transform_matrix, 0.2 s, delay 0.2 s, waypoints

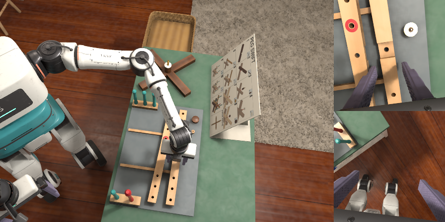R 436 -61 328, 0 0 -100, 0 -100 0, 128. L 531 427 59, 0 0 -100, 75 67 0, 54. Base. Camera 766 149 1172, -35 31 -88, 63 78 2
right matrix: 1.000 -0.001 0.000 0.436 -0.001 -1.000 0.001 -0.061 0.000 -0.001 -1.000 0.328; gripper: 0.128
left matrix: -0.666 0.746 0.001 0.531 0.746 0.666 0.003 0.427 0.002 0.003 -1.000 0.059; gripper: 0.054
base: 0.000 0.000 0.000

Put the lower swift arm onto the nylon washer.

right matrix: 1.000 -0.001 0.000 0.436 -0.001 -1.000 0.001 -0.060 0.000 -0.001 -1.000 0.327
left matrix: -0.656 0.755 -0.001 0.531 0.755 0.656 0.003 0.427 0.003 0.001 -1.000 0.034
base: -0.001 0.000 0.000
